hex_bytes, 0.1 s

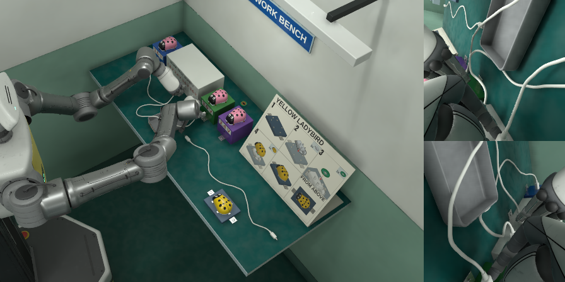R 46 1613 1364, 61 74 29, -57 15 81, 1, tips 17 38 134, 17 61 135, 7 49 67, -11 47 60. L -47 1613 1494, 44 76 48, -57 -18 80, 0, tips 17 -39 134, 17 -62 136, 7 -49 67, -11 -46 60. Base. Camera 1661, 5 80 60, 100 -6 0

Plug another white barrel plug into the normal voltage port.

7F77FB80A800800800FFF7FF8157FF80F7EC7FD8008008008008008007F7800810800800800FFF8007E57F480381E7E9800800800800800800800800800
